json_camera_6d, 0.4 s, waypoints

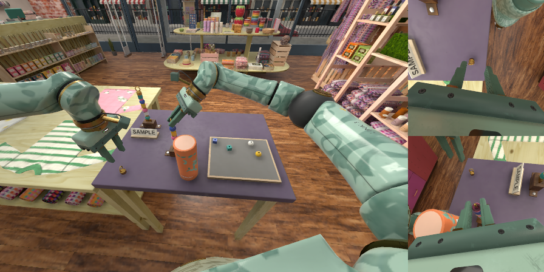R -118 -53 504, -67 67 30, -36 -66 67, 18. L -289 57 453, 0 72 69, -28 67 -69, 38. Base. Camera 1472, 0 -71 -70
{"right": {"position": [-0.118, -0.053, 0.504], "rotation": [-0.648, -0.340, -0.681, -0.355, -0.656, 0.666], "gripper": 0.018}, "left": {"position": [-0.289, 0.057, 0.453], "rotation": [0.959, 0.192, -0.207, -0.282, 0.665, -0.691], "gripper": 0.038}, "base": [0.000, 0.000, 0.000]}

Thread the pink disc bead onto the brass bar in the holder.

{"right": {"position": [-0.118, -0.049, 0.508], "rotation": [-0.649, -0.340, -0.681, -0.355, -0.656, 0.666], "gripper": 0.031}, "left": {"position": [-0.289, 0.057, 0.453], "rotation": [0.959, 0.192, -0.207, -0.282, 0.665, -0.691], "gripper": 0.038}, "base": [0.000, 0.000, 0.000]}
